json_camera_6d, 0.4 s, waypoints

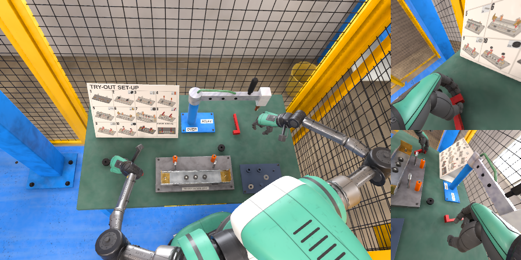R 309 2 1334, -8 44 89, -87 -47 16, 19, tips 15 23 124, 15 70 125, 7 44 74, -10 40 66, -21 39 60. L -350 161 1357, 0 21 98, 94 34 -7, 20, tips 15 -29 124, 23 -65 125, 7 -63 125, -10 -41 66, -21 -39 59. Base. Camera 1336, 8 -44 -89
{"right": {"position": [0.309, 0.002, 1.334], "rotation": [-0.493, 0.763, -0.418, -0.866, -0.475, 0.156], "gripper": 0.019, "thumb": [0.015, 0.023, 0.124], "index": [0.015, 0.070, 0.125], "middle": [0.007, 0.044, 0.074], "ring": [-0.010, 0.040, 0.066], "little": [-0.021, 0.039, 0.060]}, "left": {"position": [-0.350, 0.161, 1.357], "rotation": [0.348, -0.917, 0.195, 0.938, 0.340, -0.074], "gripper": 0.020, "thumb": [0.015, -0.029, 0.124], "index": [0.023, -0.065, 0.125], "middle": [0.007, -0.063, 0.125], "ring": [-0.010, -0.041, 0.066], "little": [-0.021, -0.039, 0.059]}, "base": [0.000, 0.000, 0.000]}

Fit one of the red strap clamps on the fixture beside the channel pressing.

{"right": {"position": [0.309, 0.002, 1.334], "rotation": [-0.493, 0.763, -0.419, -0.866, -0.474, 0.156], "gripper": 0.019, "thumb": [0.015, 0.023, 0.124], "index": [0.015, 0.070, 0.125], "middle": [0.007, 0.044, 0.074], "ring": [-0.010, 0.040, 0.066], "little": [-0.021, 0.039, 0.059]}, "left": {"position": [-0.350, 0.161, 1.357], "rotation": [0.348, -0.917, 0.195, 0.938, 0.340, -0.074], "gripper": 0.000, "thumb": [0.018, -0.054, 0.115], "index": [0.022, -0.054, 0.122], "middle": [0.006, -0.051, 0.120], "ring": [-0.010, -0.041, 0.063], "little": [-0.021, -0.039, 0.056]}, "base": [0.000, 0.000, 0.000]}
